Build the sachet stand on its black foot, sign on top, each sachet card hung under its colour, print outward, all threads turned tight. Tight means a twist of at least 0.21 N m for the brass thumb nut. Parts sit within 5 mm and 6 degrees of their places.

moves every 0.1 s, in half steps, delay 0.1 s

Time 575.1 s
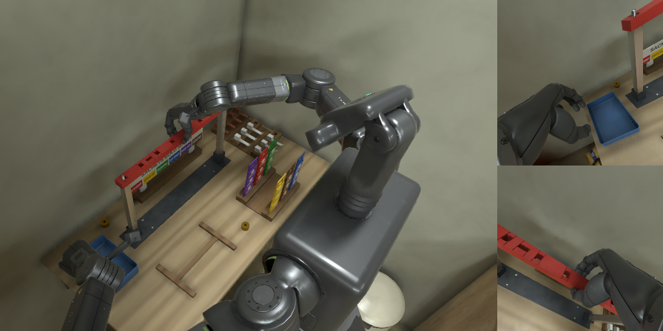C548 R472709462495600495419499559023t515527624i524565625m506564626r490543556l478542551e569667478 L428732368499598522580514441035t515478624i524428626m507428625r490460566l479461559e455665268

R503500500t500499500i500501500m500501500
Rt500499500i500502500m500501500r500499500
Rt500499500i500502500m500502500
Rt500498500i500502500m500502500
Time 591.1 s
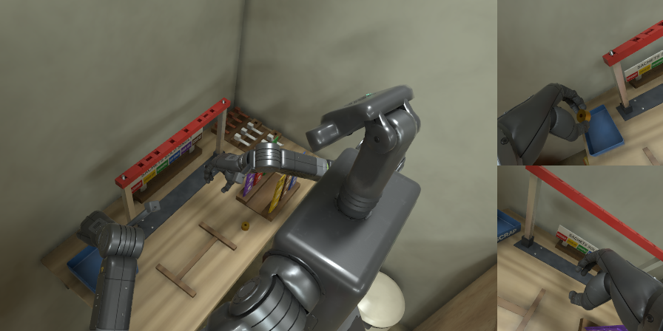C548 R505739439483598496420488558039t515520624i524574625m506574626r490540566l479539559e606722444 L437720381498597522580515441020t515470624i524435625m506435624r490457555l478458551e462698279

R573582478504502485500
R573584478504502485500
R573586478505500484500
R572586479503500482500
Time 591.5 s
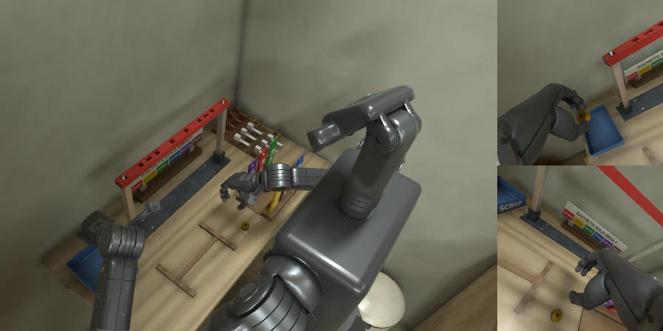C548 R520756434493600498419496559039t515520624i524574625m506574626r490540566l479539559e620721439 L438720380498597522580515441020t515470624i524435625m506435624r490457555l478458551e462698279

R559580483503500487500
R539574489502500491500e531494483
R518552496e513498490
R507524498e505498496 Lt502482495i497512497m501507498
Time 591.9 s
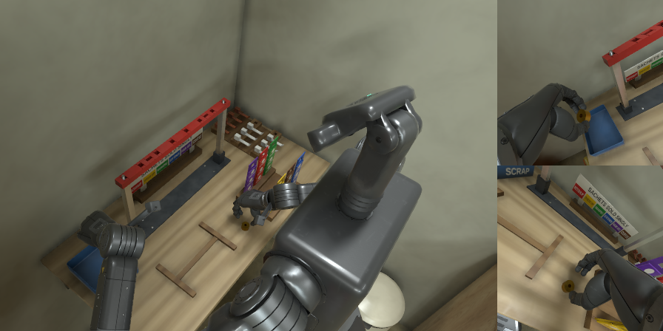C548 R529771432500600500419500559039t515520624i524574625m506574626r490540566l479539559e627720435 L438720380498597522580515441020t515470624i524435625m506435624r490457555l478458551e462698279

R500504500
hold
hold
hold
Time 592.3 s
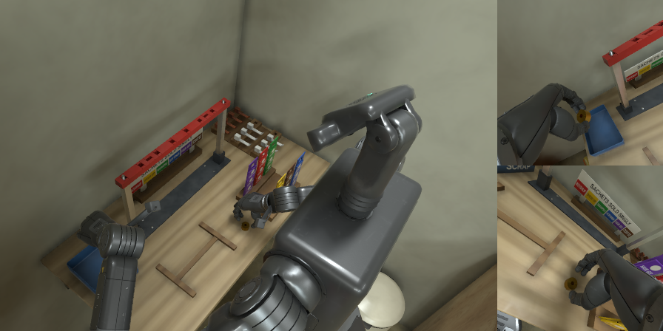C548 R529772431500600500419500559039t515520624i524574625m506574626r490540566l479539559e627720435 L438720380498597522580515441021t515471624i523436625m507435625r490457555l478458551e462698279

hold
hold
R497498500
hold
R499500502
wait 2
R502512501500502500500
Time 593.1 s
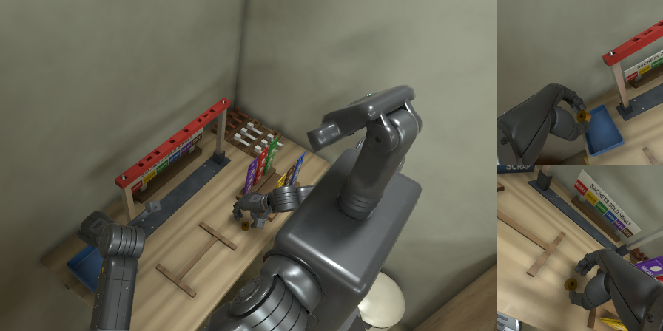C548 R529772432500600500419500559039t515520624i524574625m506574626r490540566l479539559e627720435 L438720380498597522580515441021t515471624i523436625m507435625r490457555l478458551e462698279

R502526501
R502536501
R499532502
R500520500
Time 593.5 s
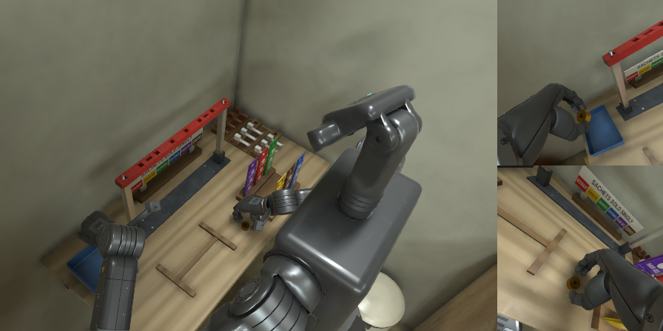C548 R529777432500600500420500560039t515520624i524574625m506574626r490540566l479539559e627721433 L438720380498597522580515441021t515471624i523436625m507435625r490457555l478458551e462698279

hold
hold
hold
Rt500506500i500494500m500494500
Rt500511500i500489500m500488500
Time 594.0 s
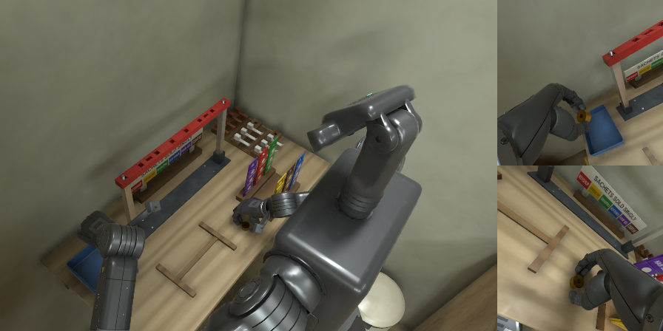C548 R529779432500600500420500560037t515521624i524573625m506573626r490540566l479539559e627721433 L438720380498597522580515441021t515471624i523436625m507435625r490457555l478458551e462698279

Rt500502500i499499500m500498499
Rt500509498i499496499m500496498r500500499l500500499
Rt500499500i500496500m500496500r500500501l500500501
Rt500505499i500496500m500496500r499500500l500501500
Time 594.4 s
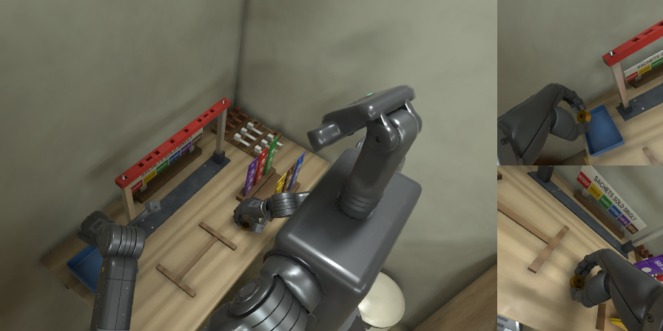C548 R529779432500600500420500560023t515528624i524567625m506566625r490540565l479539559e627721433 L438720380498597522580515441021t515471624i523436625m507435625r490457555l478458551e462698279

Rt501511497i499494498m500494498r500500498l500501498
Rt502520493i499492497m500493496
Rt502519494r500500497 L499488502498494499500
Ri499491498m499492497r500500497l501500498 L499466502494486498500
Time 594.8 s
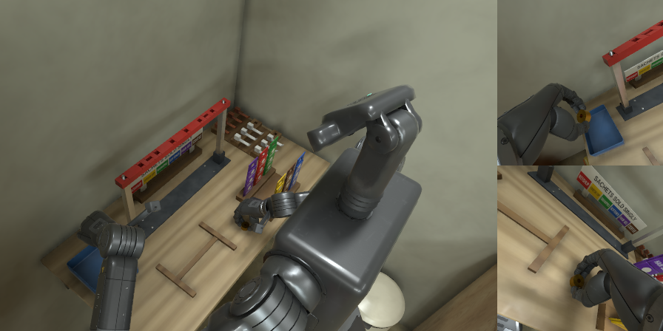C548 R529779432500600500420500560020t516530623i524565625m507565624r490540563l479540557e627721433 L437719380498598522581514443021t515471624i523436625m507435625r490457555l478458551e462698279

R499488502m499491497l501501498 L499444504490476497500
R499466502r500500497l501501498 L501428506488468496500
R499442504502496501500t501517495r500500497l500500498 L501422508485462496500
R499430507500488500500 L500426513485462496500
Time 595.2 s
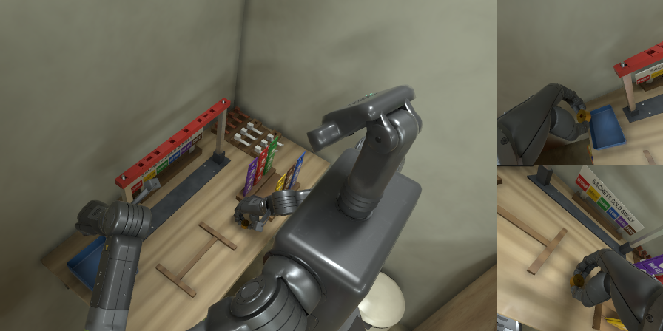C548 R529773432500600500419500559020t516530623i524565625m506564625r490541560l479541555e627720434 L437706381497599514591509459021t515471624i523436625m507435625r490457555l478458551e456696293

R496424512500480500500r500501497l500500498 L500436523485464496500e463464603
R493422515500472500500 L503452535487466497500e457434588
R492418517500468500500 L503464545487466497500e447384568
R494414518500464500500r499501498l500501498 L502476550485464496500e451356560
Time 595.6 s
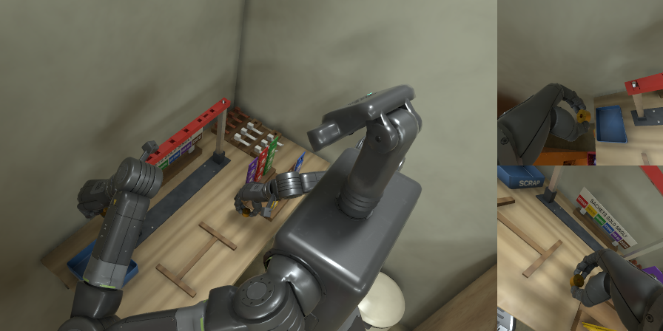C548 R528758435500600500410500544020t516530624i524565625m506564625r490541558l479541553e627713446 L438697387497600504598504482021t515471624i523436625m507435625r490457555l478458551e448683311

R492408519500462500500 L500482553485462496500e468354571
R491408521498460499500 L501492561485462496500i499511496m499507497e491380594
R490410525498462499500 L501498571487462497500e508404605
R488414531498462499500 L503504578487462497500e523426617
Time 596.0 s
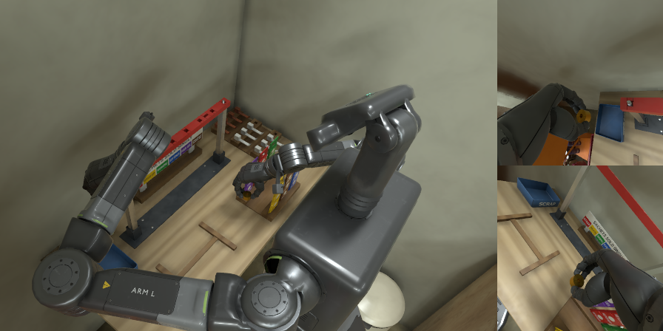C548 R527739439500600501402500518020t516530624i524565625m506564625r490542556l478542551e625699460 L439695399500600492600501508021t515471624i523436625m507435625r490457555l478458551e445658329

R486418537500460500500 L503508581487462497500e537444622
R483422545499460502500e495452526 L504508579487462497500e550458622
R479428550499462502500e487450530 L503512571488466499500e555470611
R479440550498462499500 L502522550491476498500
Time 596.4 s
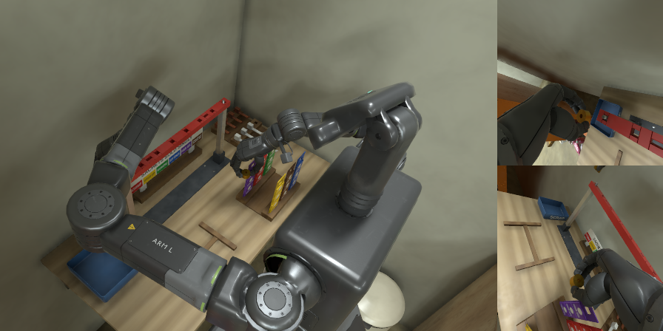C548 R523723450500600501401500488020t516530624i524565625m506564625r490542556l478542551e623687468 L440698416505598482593502536021t515471624i523436625m507435625r490457555l478458551e455649353

R480446552501462498500 L501526528496486499500e534494551
R478452551498462499500 L498516509
R476456557500460500500 L498504499502498501500
R474458563500460500500
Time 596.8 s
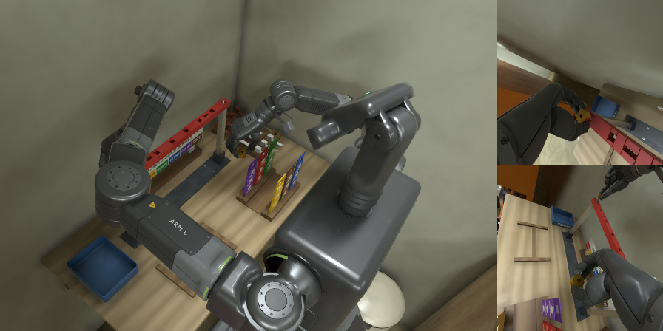C548 R519714461501600501407501465020t516530624i524565625m506564625r490542556l478542551e616684473 L440701419506598481592502540021t515471624i523436625m507435625r490457555l478458551e459648359

R473462568500462500500
R472464575500462500500
R473466578500460500500
R470466578500460500500
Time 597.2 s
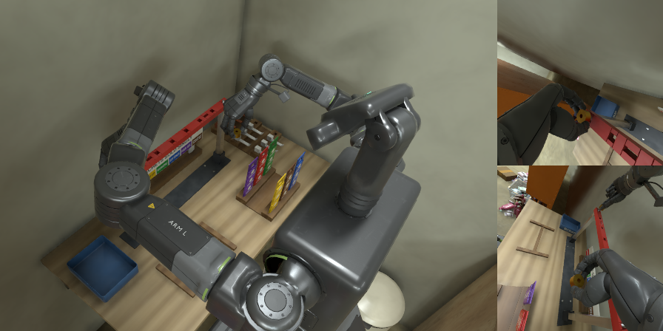C548 R514707476500600500420500441020t516530624i524565625m506564625r490542556l478542551e602685476 L440701419506598481592502540021t515471624i523436625m507435625r490457555l478458551e459648359

R469468580502462501500
R468468581502462501500
R470468578503462500500
R471468576503462500500
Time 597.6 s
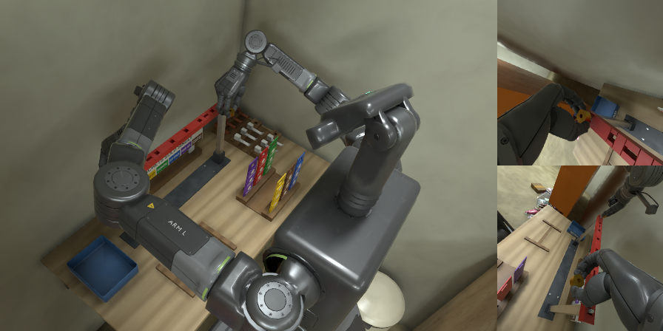C548 R508701493500600500439500421020t516530624i524565625m506564625r490542556l478542551e582679478 L440701419506598481592502540021t515471624i523436625m507435625r490457555l478458551e459648359

R476474567503466500500
R482494549501474498500
R488510531501484498500
R496514515
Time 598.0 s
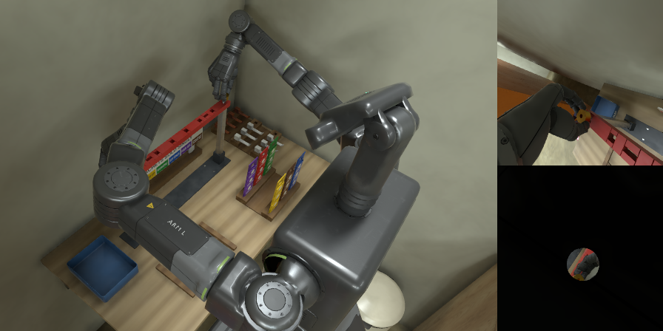C548 R504700504500600499455499411020t516530624i524565625m506564625r490542556l478542551e565668476 L440701419506598481592502540021t515471624i523436625m507435625r490457555l478458551e459648359

hold
hold
R502498497503500500500
hold
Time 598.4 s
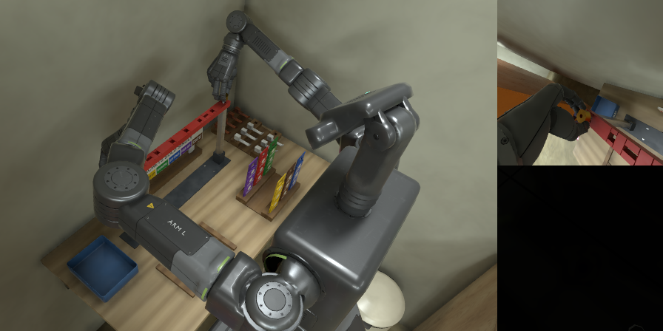C548 R504701505500600500455500410020t516530624i524565625m506564625r490542556l478542551e564668476 L440701419506598481592502540021t515471624i523436625m507435625r490457555l478458551e459648359

L500498497
hold
hold
R503496492 L499496494
R505496491
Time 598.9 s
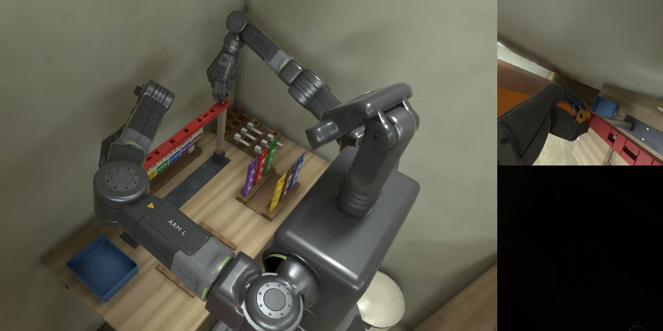C548 R504701505500600501456501410020t516530624i524565625m506564625r490542556l478542551e565668476 L440701419506598481592502540021t515471624i523436625m507435625r490457555l478458551e459648359

R503496492
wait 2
L501500496
R498500499t500516495i498490497r500501500 L502502494
R497504500 L502504494e502496501
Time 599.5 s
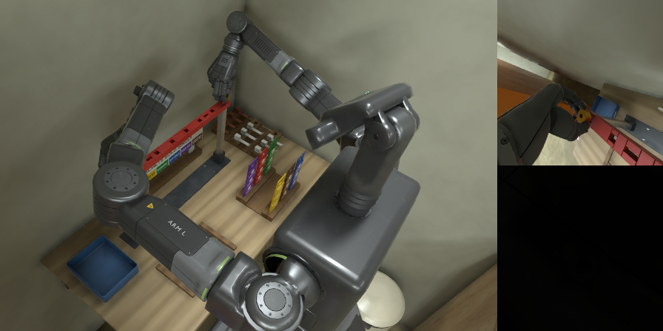C548 R504701505500600501455501410020t515530624i524565625m506564625r490542556l478542551e565668476 L440701419506598481592502540021t515471624i523436625m507435625r490457555l478458551e458648358

R496506499 L502506494500500497500e503490502
R498508499 L502506497e505490504
R500508497 L502506497500500500500e505492506
R501496496 L501498496500500500500e502502507
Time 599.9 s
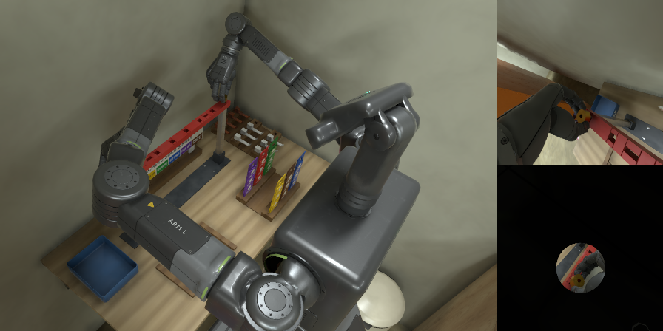C548 R503702505500600501456501410020t515530624i523565625m506564625r490543556l478542551e564668476 L440703418507598481592501540021t515471624i523436625m507435624r490457555l478458551e459646359

R501494496 Le500506503
L500498497
hold
hold
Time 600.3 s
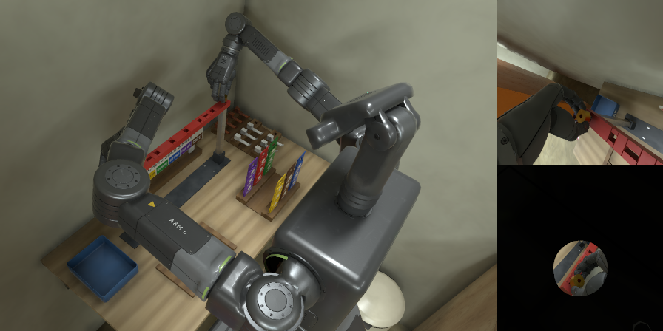C548 R503702505500600501455501410020t515530624i523565625m506564625r490543556l478542551e564668476 L440702418507598481592501540021t515471624i523436625m507435624r490457555l478458551e459647358

hold
L502492497
L501488498
L501488498e504488501
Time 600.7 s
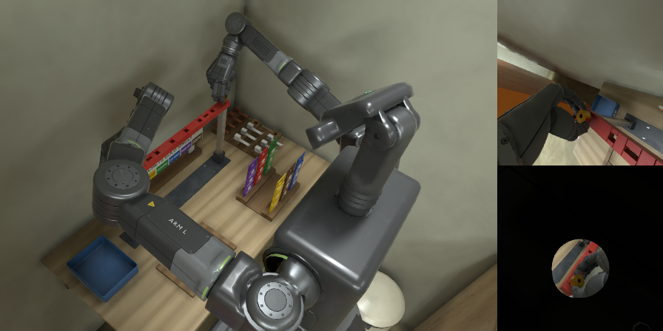C548 R503702505500600501456501410020t515530624i523565625m506564625r490543556l478542551e564668476 L440702418507598481592501540021t515471624i523436625m507435624r490457555l478458551e459646358

hold
L501496496
hold
hold
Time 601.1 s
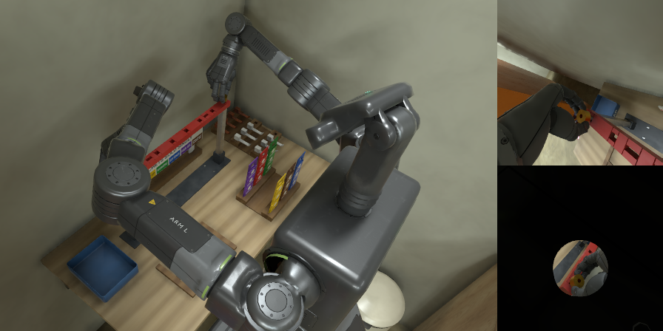C548 R503702505500600501456501410020t515530624i523565625m506564625r490543556l478542551e564668476 L440701418507598481592501540021t515471624i523436625m507435624r490457555l478458551e459645358

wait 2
R502500497 L500502497499500502500
R502502497 L500504497498500503500e509494512
R502506497 L502506497498500503500e508492509
R504508495 L501504498e507494508
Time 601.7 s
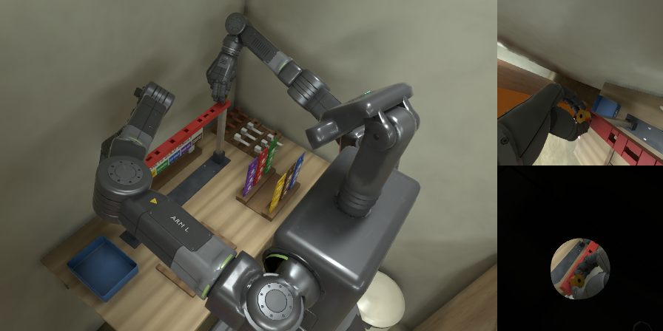C548 R503703505500600501456501410020t515530624i523565625m506564625r490543556l478542551e564668476 L440702418505598480592503540021t515471624i523436625m507435624r490457555l478458551e460644360

R501496496 L500498497e502502504
R500496497t502517495
hold
hold
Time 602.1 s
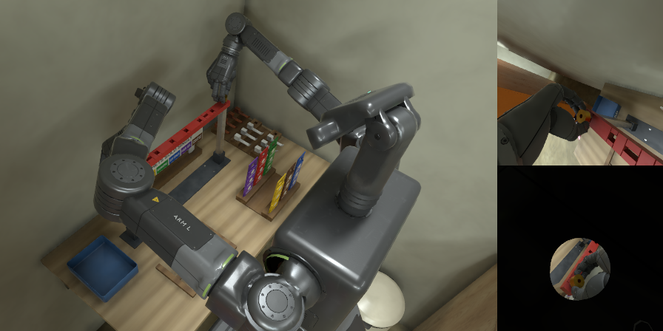C548 R503703505500600501455501410020t515530624i523564625m506564625r490543556l478542551e564668476 L440702419505598480592503540021t515471624i523436625m507435624r490457555l478458551e460644360

hold
hold
hold
R501490496
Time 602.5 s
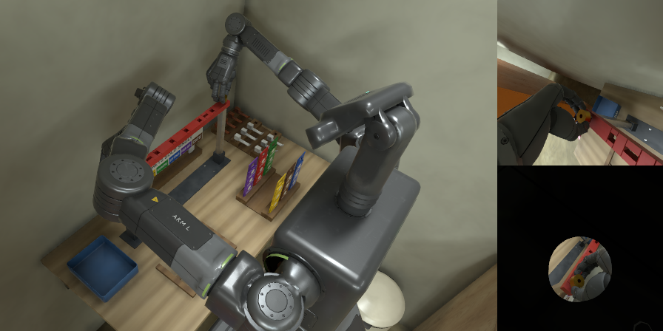C548 R503703505500600501455501410020t515530624i523564625m506564625r490543556l478542551e564668476 L440702418505598480592503540021t515471624i523436625m507435624r490457555l478458551e460644359

R501486496
R501488496
hold
hold
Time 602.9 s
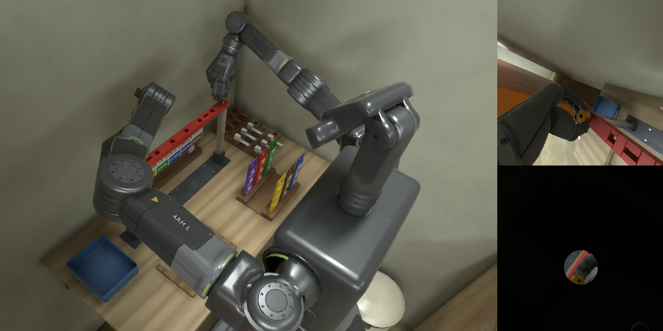C548 R503701505500600501456501410020t515530624i523564625m506564625r490543556l478542551e564668476 L440702418505598480592503540021t515471624i523436625m507435624r490457555l478458551e460644359

Lt504481494i499510497m500506498
R504500495 L502500497
R504504495500502500500 L502502497
R502506494 L502504497
R501506496 L501506496
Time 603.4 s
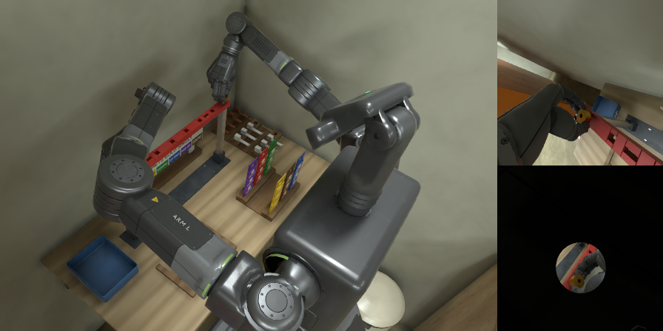C548 R504702505500600501455501411020t515530624i523564625m506564625r490543556l478542551e565669476 L440703418505598480592504540021t515471624i524436625m507435625r490457555l478458551e460644360

R501506496 L501506496
R501494496 L500498497
hold
hold
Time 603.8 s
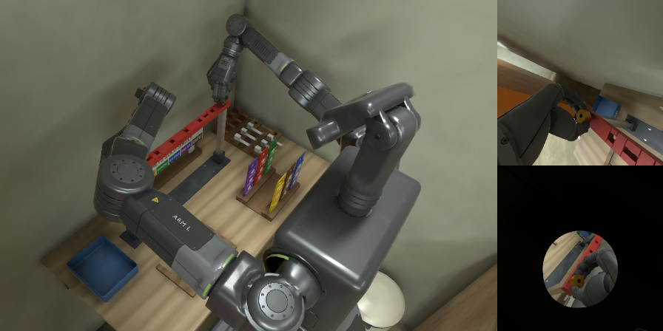C548 R504703505500600501455501411020t515530624i523564625m506564625r490543556l478542551e565669476 L440703419505598480592503540021t516471624i524436625m507435625r490457555l478458551e460644360

hold
R501494496
Rt503517495
L501496496
L501492496
